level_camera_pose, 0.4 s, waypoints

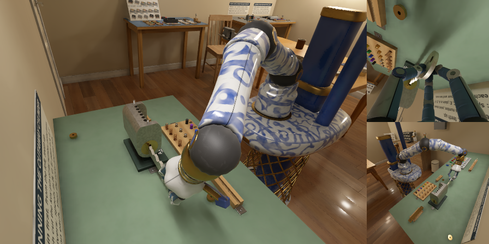R 6 426 330, -22 88 42, -87 2 -50, 2, tips 0 -12 146, 5 6 144, -5 6 144. Base. Camera 514, 4 58 82, 100 -7 0
R502607333478588542413502450002t500500500i500500500m500500500 B500500500

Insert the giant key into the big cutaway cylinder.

R493606347479588542413503451030t500528481i473482474m528481473
